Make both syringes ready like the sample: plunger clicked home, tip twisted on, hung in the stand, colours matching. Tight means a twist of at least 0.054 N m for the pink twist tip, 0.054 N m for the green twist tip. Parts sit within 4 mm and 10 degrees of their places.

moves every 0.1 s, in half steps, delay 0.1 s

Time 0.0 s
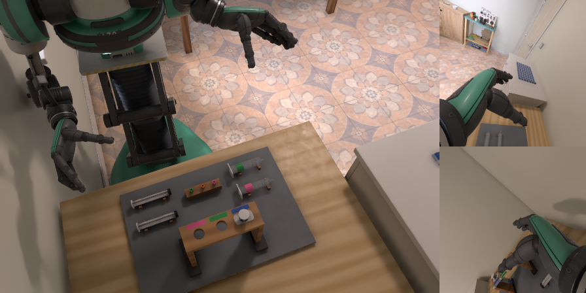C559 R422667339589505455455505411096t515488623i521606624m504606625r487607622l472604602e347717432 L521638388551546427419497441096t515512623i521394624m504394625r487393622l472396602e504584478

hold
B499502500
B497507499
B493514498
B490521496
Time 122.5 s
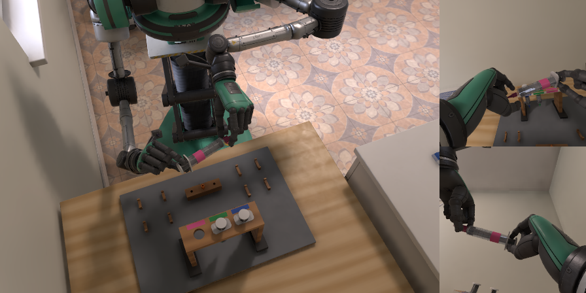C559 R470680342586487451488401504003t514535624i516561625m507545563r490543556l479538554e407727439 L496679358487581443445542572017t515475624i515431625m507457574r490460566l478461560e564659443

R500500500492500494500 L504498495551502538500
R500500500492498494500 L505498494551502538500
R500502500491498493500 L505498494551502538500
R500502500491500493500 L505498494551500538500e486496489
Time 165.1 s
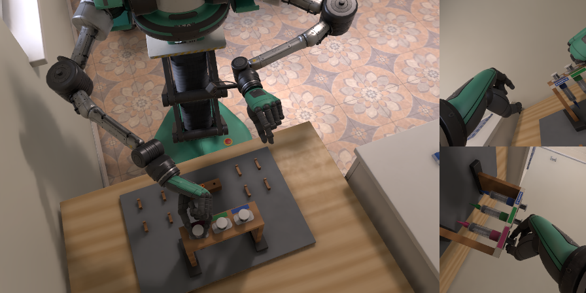C559 R479706312510538408599500510005t515533624i516560625m506544570r490540561l479540555e388681408 L522692366528557423481582554022t515479624i515427625m507456574r490460566l478461559e577671458

R500500503500498500500
R500500503500494500500t502514496m500500497r500501498l500501498
R499498502500488500500
R496498499500484500500m500500497
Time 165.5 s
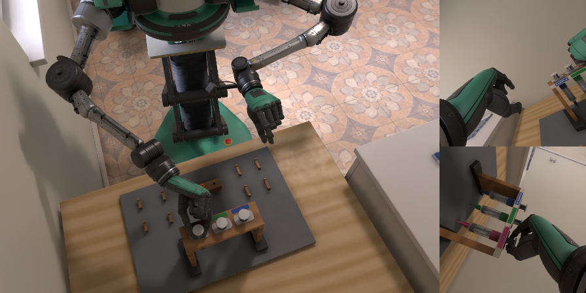C559 R480706312511538408599500512005t515532624i516560625m506544566r491540558l479540553e388680408 L522692366528557423481582554022t515479624i515427625m507456574r490460566l478461559e577671458

R494498498500482500500r499501499l500501499
R496498499500482500500
R497500500500480500500
R497500500500480500500m500501499r500502499
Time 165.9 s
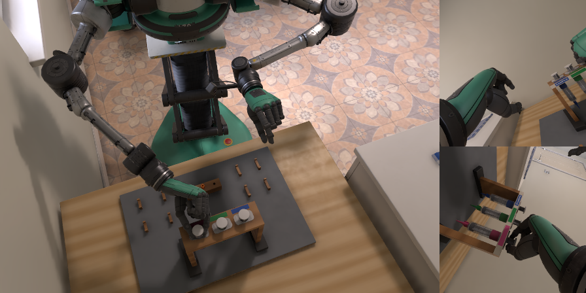C559 R479706312522538410597500524005t516533624i516560625m506544564r490541557l478541551e387677408 L522692366528557423481582554022t515479624i515427625m507456574r490460566l478461559e577671458

R497500500500482500500t501512497i502488496
hold
R499500502500496500500
R499500502500498500500
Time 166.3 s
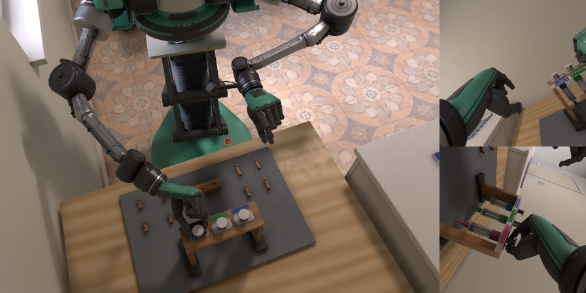C559 R479706312532538413594500535005t515533624i515560625m506545563r490543556l478541551e389683409 L522692366528557423481582554022t515479624i515427625m507456574r490460566l478461559e577671458

R499500502
hold
Rt502514496i502486495
hold
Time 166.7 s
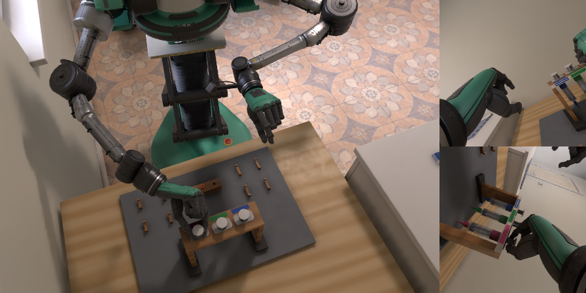C559 R479706312533538413594500535005t515533624i515561625m506545563r490543556l478541551e389684409 L522692366528557423481582554022t515479624i515427625m507456574r490460566l478461559e577671458

Rt501508498i501491498
Rt500501500i500498500
Rt500499500i500501500
Rt500498500i500501499
Rt500498499i500502499
Rt500497500i500502500
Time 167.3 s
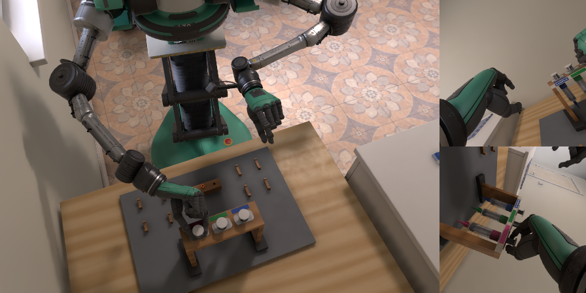C559 R479706312533538413594500535008t515531624i515563626m506545563r490543556l478541551e389684409 L522692366528557423481582554022t515479624i515427625m507456574r490460566l478461559e577671458

Rt501496500i500504500m500499503r500499502l500499501
Rm500500504r500499504l500499503
Rt500498500m500499508r500497505l501497504
Rm500500505r500499506l501499505
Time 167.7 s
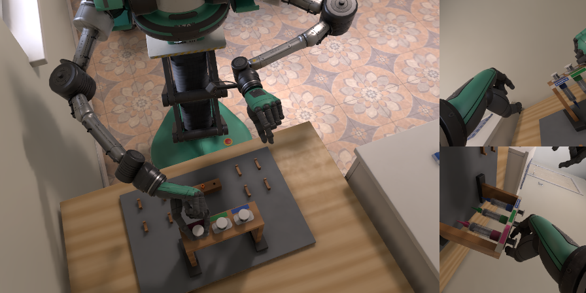C559 R479706312533538413594500535013t515527624i515566625m506545565r490542558l478541552e389684409 L522692366528557423481582554022t515479624i515427625m507456574r490460566l478461559e577671458

R499498504m500501504r500500504
R494496513m500500502r500501503l500500502
R490494528m500500502r500500502l500500502
R483488548m500500502
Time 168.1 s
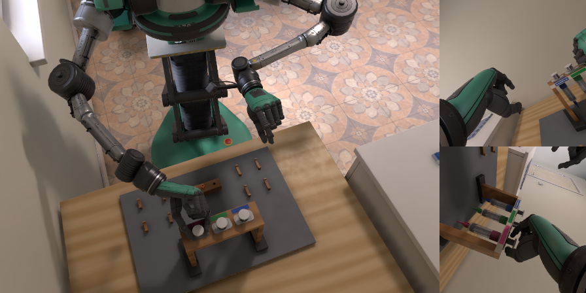C559 R479706313533538413593500535014t515527624i515567625m506545571r490541564l479539557e387683409 L522692366528557423481582554022t515479624i515427625m507456574r490460566l478461559e577671458

R475482567m500500502r500499501l500500502
R467476586r500499501e408452532
R465476598e409444537
R467476596m500499501e421452542
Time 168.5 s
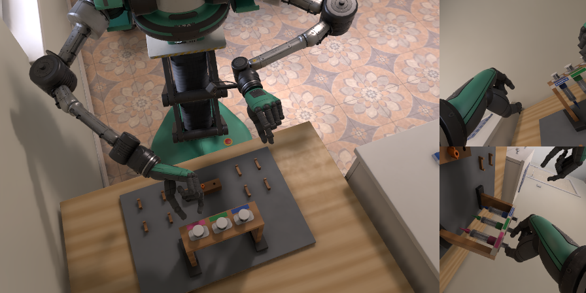C559 R474703325533538413594500535014t515527624i515567625m506544573r490540565l478539559e373678413 L522692366528557423481582554022t515479624i515427625m507456574r490460566l478461559e577671458

R473480578e443472536
R485486547e467484522
hold
hold
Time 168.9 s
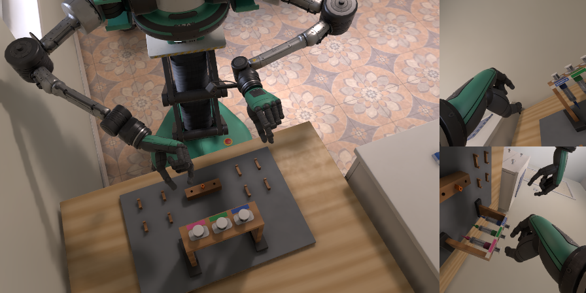C559 R468699341533538413594500535014t515527624i515567625m507543574r490540566l478539560e361671420 L522692366528557423481582554022t515479624i515427625m507456574r490460566l478461559e577671458

R501498498
R499498502
hold
hold
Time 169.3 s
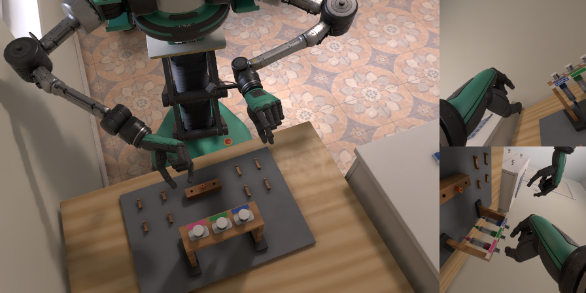C559 R468699341533538413594500535014t515527624i515567625m507543574r490540566l478539560e360671420 L522692366528557423481582554022t515479624i515427625m507456574r490460566l478461559e577671458

hold
hold
R501502498
hold
hold
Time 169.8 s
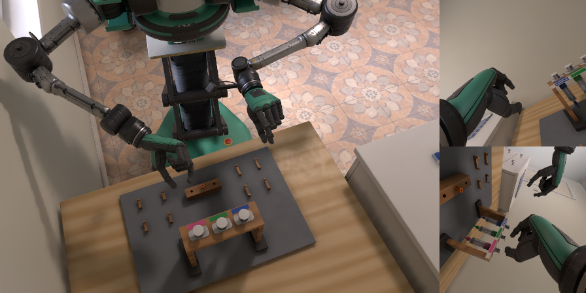C559 R468699341533538413594500535014t515527624i515567625m507543574r490540566l478539560e360671420 L522692366528557423481582554022t515479624i515427625m507456574r490460566l478461559e577671458

hold
hold
hold
hold
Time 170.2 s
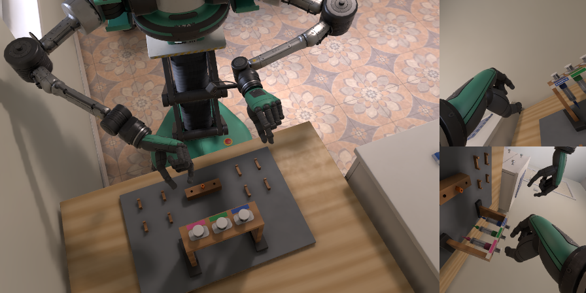C559 R468699341533538414594500535014t515527624i515567625m507543574r490540566l478539560e361671420 L522692366528557423481582554022t515479624i515427625m507456574r490460566l478461559e577671458

hold
hold
hold
hold
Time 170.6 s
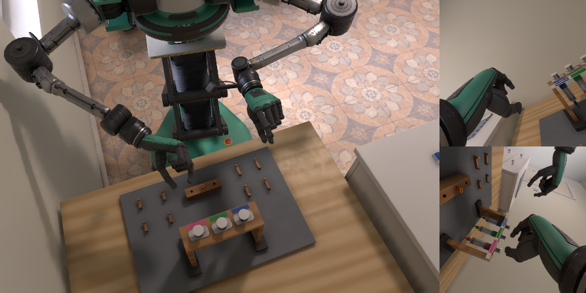C559 R468699341533538414594500535014t515527624i515567625m507543574r490540566l478539560e361671420 L522692366528557423481582554022t515479624i515427625m507456574r490460566l478461559e577671458

done
